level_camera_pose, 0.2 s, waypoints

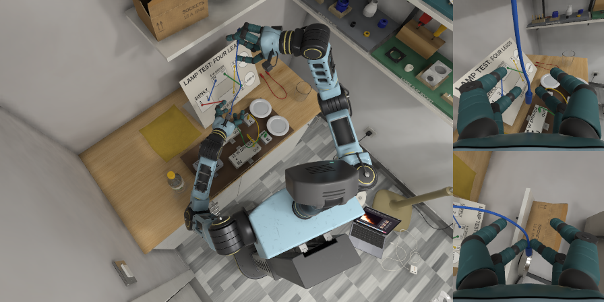R 33 606 567, -89 34 30, -35 -94 3, 66, tips 19 -41 131, 19 41 131, -19 9 127, -19 -9 126. L 23 940 532, 34 30 89, 88 22 -41, 66, tips 19 41 131, 19 -41 131, -19 -20 131, -19 20 132. Base. Camera 1260, 0 94 35, 100 0 0
R508651392411534530465406503066t500500500i500500500m500500500r500500500 L506735383534530589588522459066t500500500i500500500m500500500r500500500 B500500500

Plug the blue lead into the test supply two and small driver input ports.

R508651392411534530465406503067t500500499m500487492r500513493 Lm500525488r500475488
